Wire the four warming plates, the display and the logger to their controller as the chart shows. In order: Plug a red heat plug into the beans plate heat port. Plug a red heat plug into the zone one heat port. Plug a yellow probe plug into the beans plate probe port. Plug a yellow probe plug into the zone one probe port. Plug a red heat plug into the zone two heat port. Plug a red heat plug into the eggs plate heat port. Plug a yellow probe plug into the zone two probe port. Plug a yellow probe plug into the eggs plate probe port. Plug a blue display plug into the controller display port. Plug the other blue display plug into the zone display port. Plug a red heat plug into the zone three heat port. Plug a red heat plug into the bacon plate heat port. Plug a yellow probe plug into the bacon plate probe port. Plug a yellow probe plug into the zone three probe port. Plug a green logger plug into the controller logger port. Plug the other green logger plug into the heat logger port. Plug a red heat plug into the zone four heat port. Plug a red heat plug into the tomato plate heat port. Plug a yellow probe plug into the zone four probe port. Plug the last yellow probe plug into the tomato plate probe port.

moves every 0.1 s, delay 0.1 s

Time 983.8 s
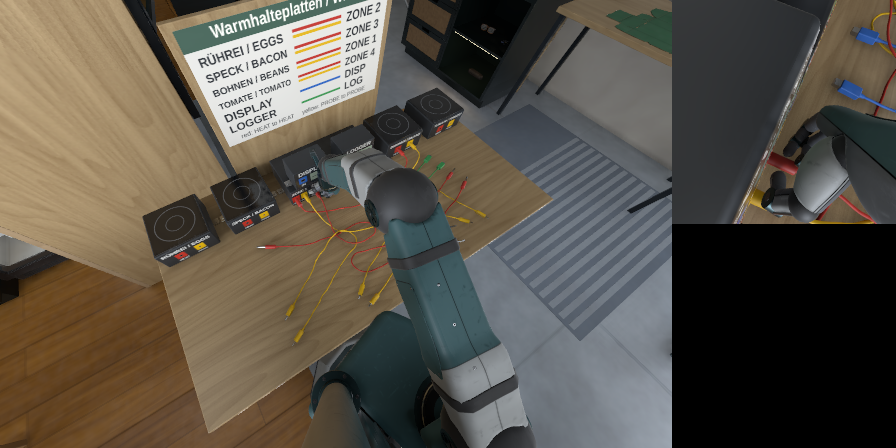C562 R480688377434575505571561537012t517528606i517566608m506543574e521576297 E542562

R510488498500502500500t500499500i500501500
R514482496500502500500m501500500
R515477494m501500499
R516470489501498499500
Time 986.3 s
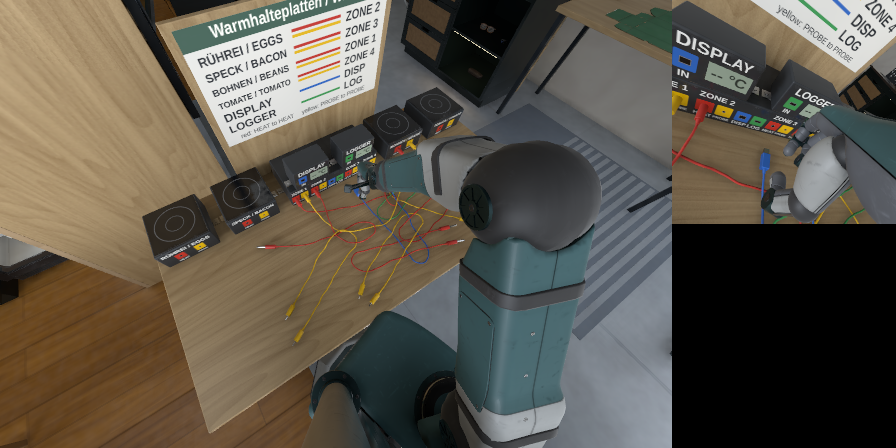C563 R517664366489599499494500600014t517527606i517567608m506544575e539547279 E542562

R500498498 B452501472
R501499499 B446501470
B445502468
B449501470
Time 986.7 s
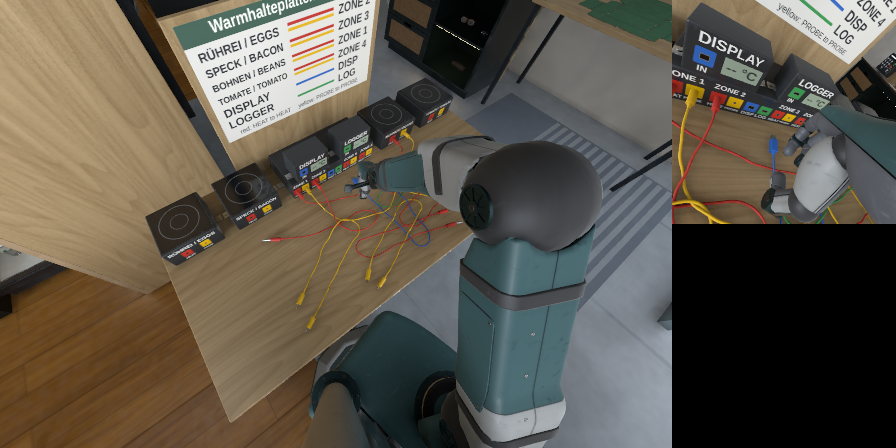C562 R517664367490599499495500600014t517527606i517567608m506544575e538547277 E542562

B458501477
B471501483
R501501501 B486500492
B496500505
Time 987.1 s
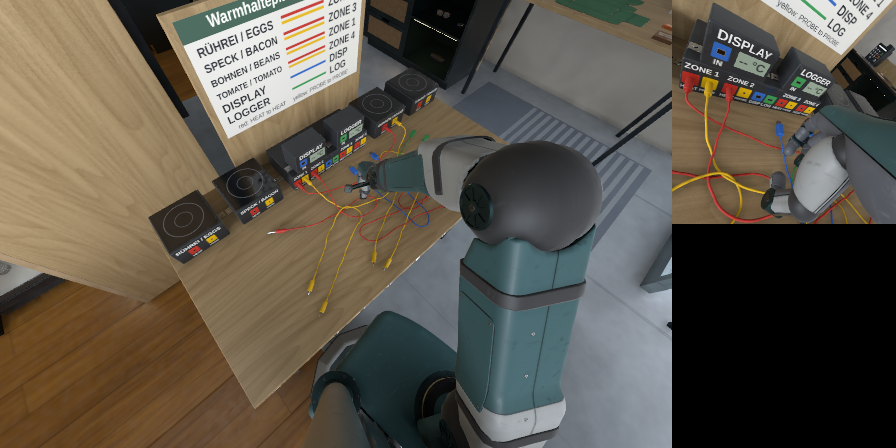C562 R518664367490599500495500600014t517527606i517567608m506544575e540547280 E542562

B497500518
B494500533
R497499499 B492500546
B490500556
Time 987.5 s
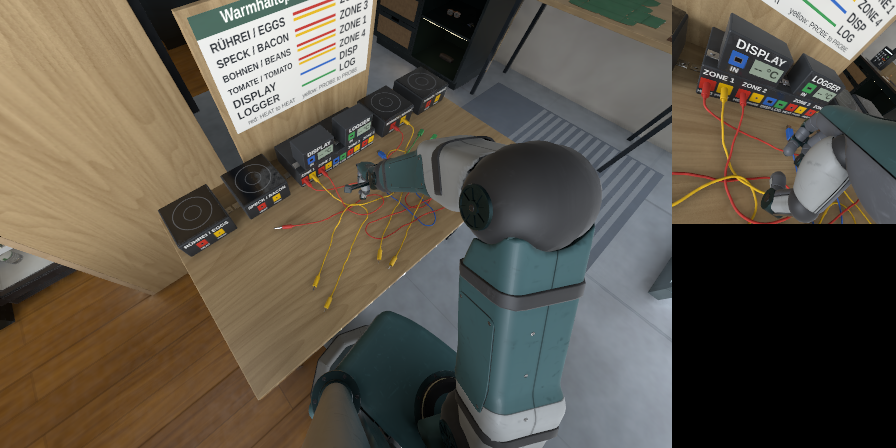C562 R517664367489599499495500600014t517527606i517567608m506544575e539547279 E542562

R500500500 B488499564
B486499570
R499499499 B486499572
B486499571
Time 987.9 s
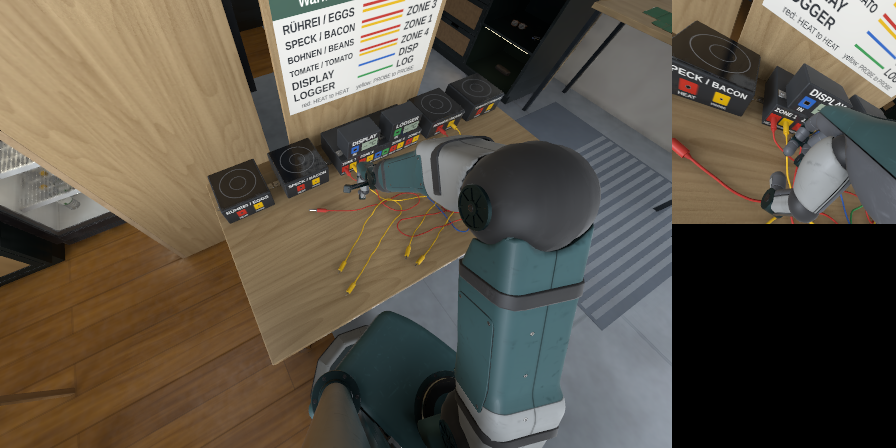C562 R517664367489599499494500600014t517527606i517567608m506544575e539547279 E542562

B487499567
B488499560
B490500551
R501500500 B492500540
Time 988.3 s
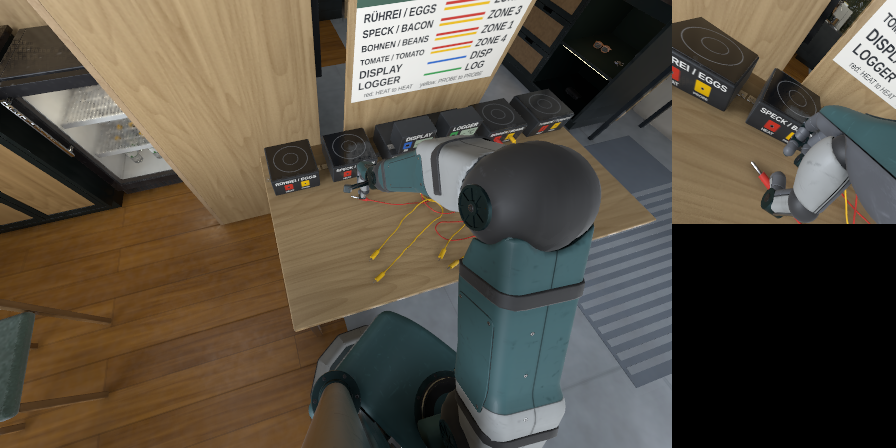C562 R517664367490599499494500600014t517527606i517567608m506544575e538547279 E542562

B495500527
R501500500 B498500512
R502500500
hold
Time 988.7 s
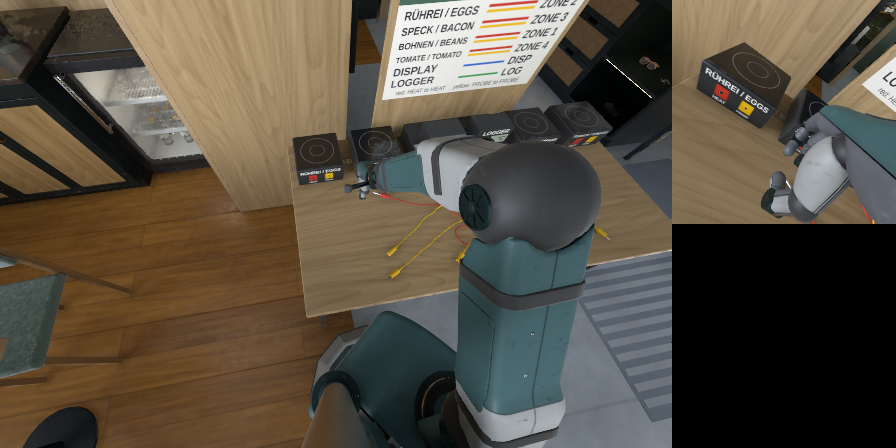C562 R517664367490599499495500600014t517527606i517567608m506544575e540547280 E542562

hold
hold
R510500503500502500500
R522501506500504500500
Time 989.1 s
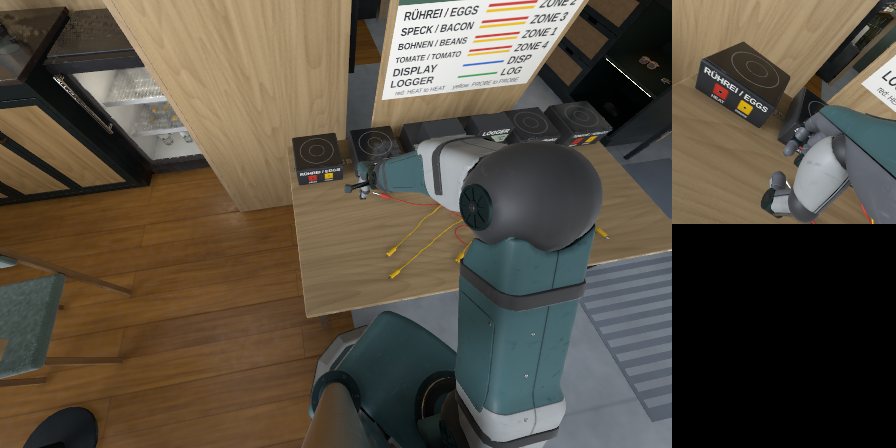C562 R518664367490599500495500600014t517527606i517567608m506544575e540547280 E542562

R534502509500507500500
R544503513500509500500
R549505515500510500500
R550510514500509500500
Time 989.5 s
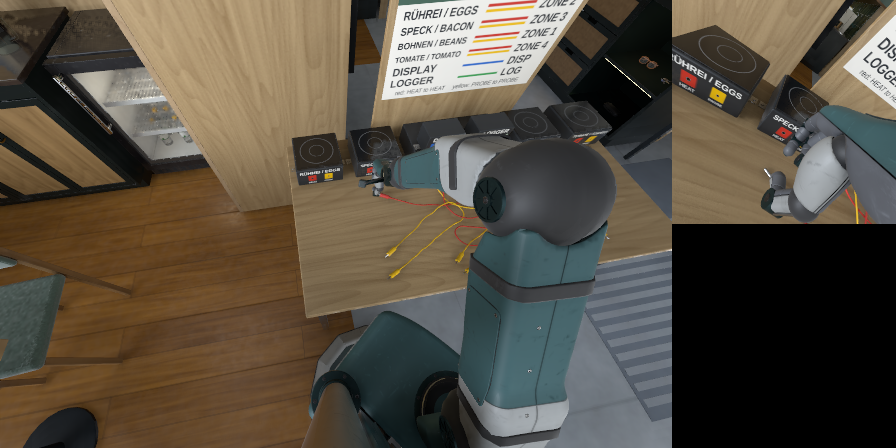C562 R534665372489599501506500600014t517527606i517567608m506544575e547549283 E542562

R544520512500508500500
R536529509500507500500
R524535506
R513536503501502499500
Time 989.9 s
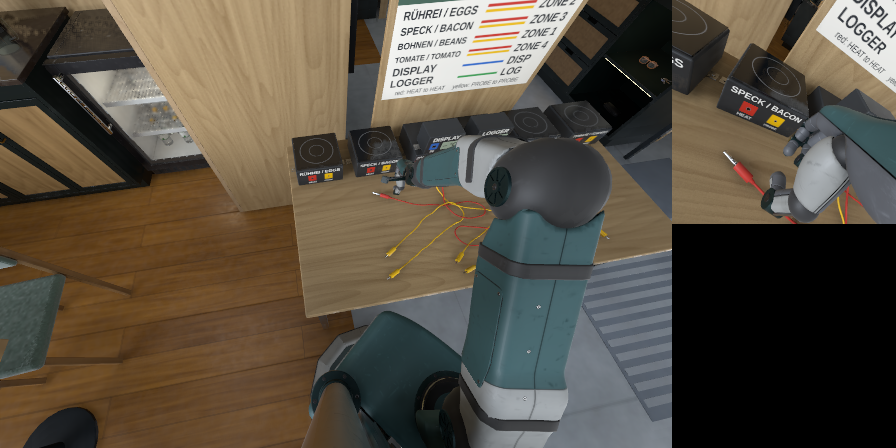C562 R550675376489599501518501598014t517527606i517567608m506544575e553557290 E542562

R506530501
R502521500
R501510500
R501503499500500500500
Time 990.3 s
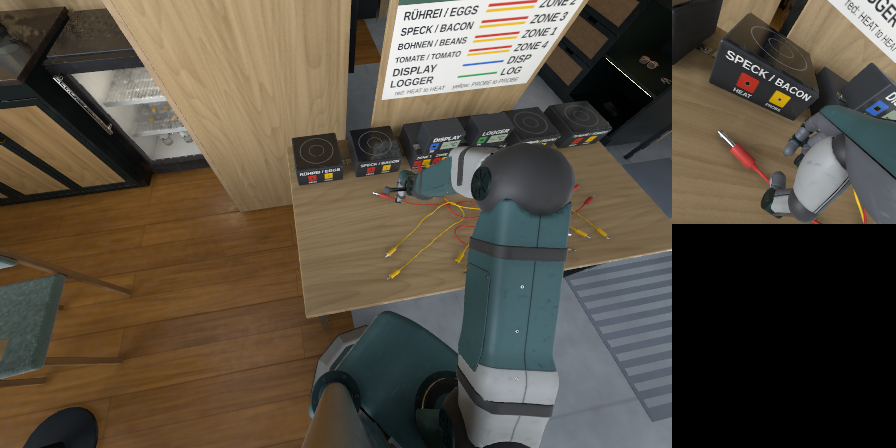C562 R552686377490599502519500598014t517527606i517567608m506544575e553563295 E542562

hold
hold
R493502502500499500500
R485504504500497500500
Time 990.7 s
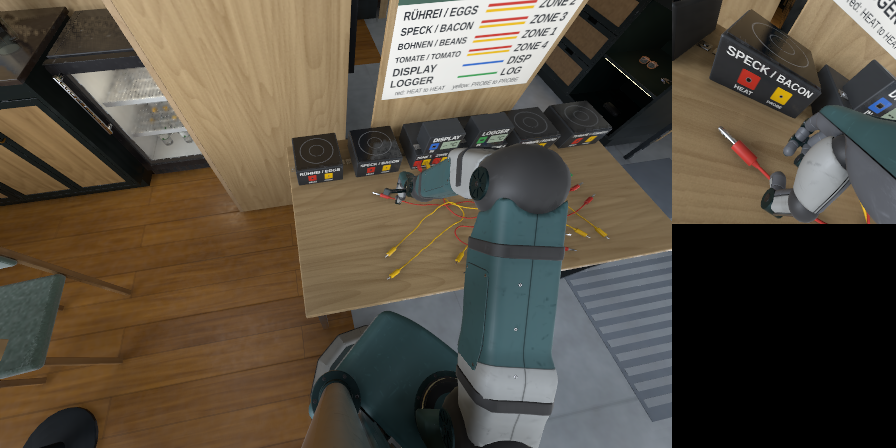C562 R552687377490599502519500598014t517527606i517567608m506544575e553564296 E542562

R481508504500496500500
R480511504500496500500
R485512503
R492513501
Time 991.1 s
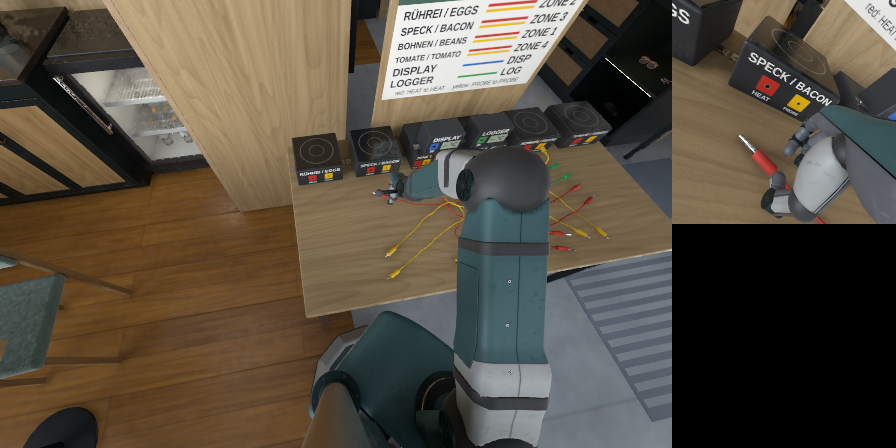C562 R545690379490599501514500599014t517527606i517567608m506544575e550567297 E542562

R497513500
R499511500t500505500i500495500
R499507500
Ri501495500
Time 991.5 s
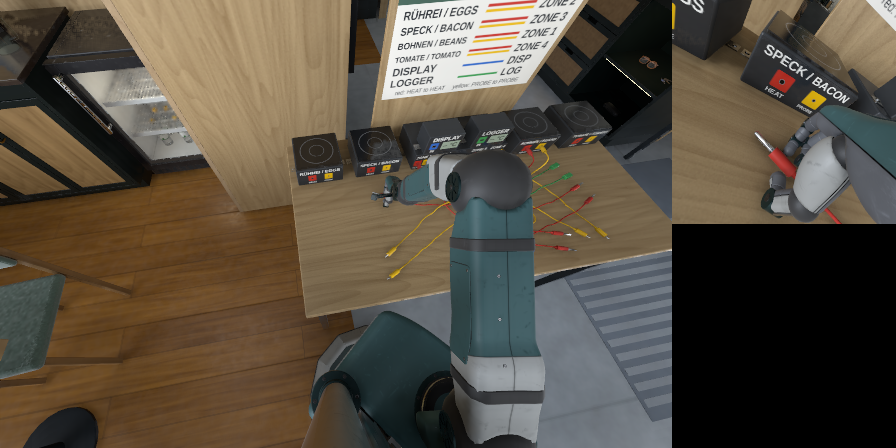C562 R543696379489599501513500599012t517528606i517566608m506544575e549571300 E542562

R500502499i501496500
hold
Rt501502500i500498500
Rt500499500
